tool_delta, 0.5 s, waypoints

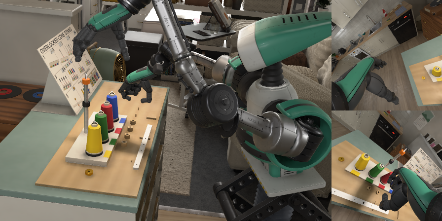R -59 588 1294, -1 100 3, -98 -2 21, 20, tips 16 21 107, 17 69 107, 7 43 74, -10 41 66, -21 39 60. L -132 331 997, 0 100 1, 99 0 15, 96, tips 15 12 123, 21 -106 124, 4 -106 125, -13 -107 122, -28 -104 102. Base. Camera 1627, 3 43 90, 100 -8 0

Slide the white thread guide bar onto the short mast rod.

R502462609501500499493t501505500i500500500m500500500r500500501l500500500 L500500500500499500500 B500500500
